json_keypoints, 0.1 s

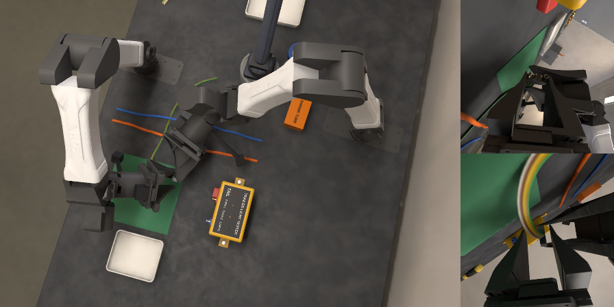R 334 -119 46, -30 80 -52, -91 -7 42, 38. L 320 -95 55, 85 -39 -35, 41 9 91, 32. Camera 393 61 968, -17 -7 -98, -31 95 -1
{"right": {"points": [369.8, -215.2, 107.9, 360.0, -117.2, 33.5, 307.5, -121.3, 57.7]}, "left": {"points": [217.9, -48.7, 96.5, 331.0, -93.0, 78.3, 309.5, -97.8, 31.1]}}

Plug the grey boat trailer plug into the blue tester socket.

{"right": {"points": [370.2, -215.1, 108.0, 356.5, -117.4, 35.3, 311.7, -120.8, 56.0]}, "left": {"points": [218.0, -48.7, 96.5, 330.3, -93.1, 76.6, 310.3, -97.6, 32.7]}}
